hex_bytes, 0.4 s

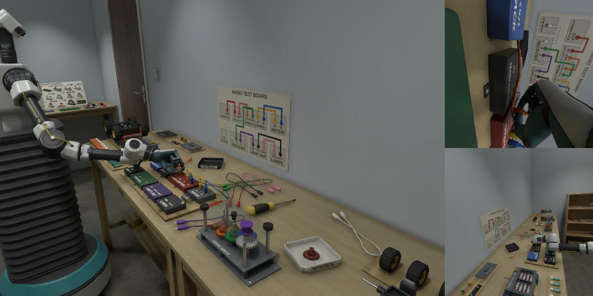R -191 487 1178, 68 54 -50, 62 -7 78, 0, tips 17 36 106, 18 57 109, 7 45 62, -10 43 56, -22 42 50. Base. Camera 533, -1 31 95, 100 3 0

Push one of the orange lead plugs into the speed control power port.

7F28007FA7FE7F37FDF1C7CE6AD8C47B19498D4800800800800800800800800800800800800
